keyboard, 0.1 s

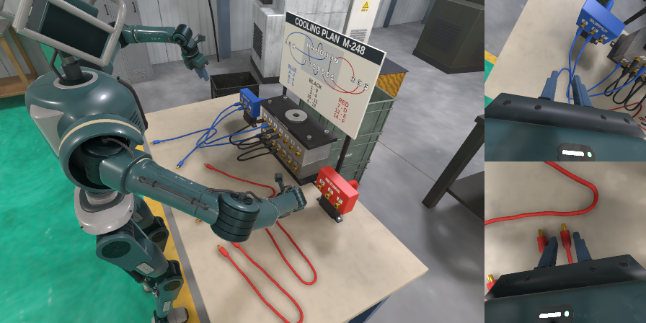R 103 786 624, -27 82 50, 89 1 46, 31. L -169 517 1145, 27 92 29, 71 1 -70, 28. Base. Camera 808, 0 67 75, 100 -1 0

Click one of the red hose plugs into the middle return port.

R> a1 f1 w1
